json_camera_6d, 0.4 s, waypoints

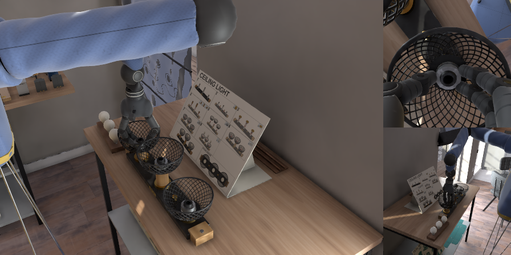R -184 42 1329, 2 83 56, -99 -6 12, 32, tips 0 -28 177, 15 28 177, -15 25 178. Base. Camera 877, -2 -83 -55
{"arm": {"position": [-0.184, 0.042, 1.329], "rotation": [-0.128, 0.557, -0.821, -0.992, -0.057, 0.116], "gripper": 0.032, "thumb": [0.000, -0.028, 0.177], "index": [0.015, 0.028, 0.177], "middle": [-0.015, 0.025, 0.178]}, "base": [0.000, 0.000, 0.000]}

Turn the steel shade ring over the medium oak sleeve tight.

{"arm": {"position": [-0.186, 0.044, 1.327], "rotation": [-0.779, 0.359, -0.514, -0.627, -0.423, 0.654], "gripper": 0.017, "thumb": [0.000, -0.017, 0.173], "index": [0.015, 0.020, 0.175], "middle": [-0.015, 0.019, 0.176]}, "base": [0.000, 0.000, 0.000]}
